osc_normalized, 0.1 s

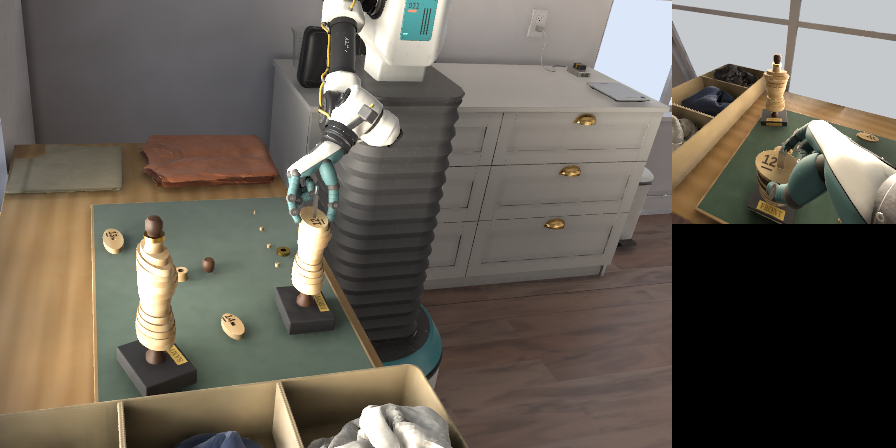R 640 -416 233, 50 1 -87, 1 -100 -1, 31, tips 16 14 124, 16 76 125, 7 45 63, -10 43 56, -22 42 51. Base. Camera 1699 -773 822, -82 31 -47, 30 95 11

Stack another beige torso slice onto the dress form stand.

[-0.015, -0.003, 0.005, 0.000, 0.000, 0.000, -0.01, 0.000, -0.036, 0.000, 0.000, 0.044, 0.000, 0.000, 0.000, 0.025, 0.000, 0.006, 0.013, 0.003, -0.016, 0.017, 0.000, 0.000, 0.000]
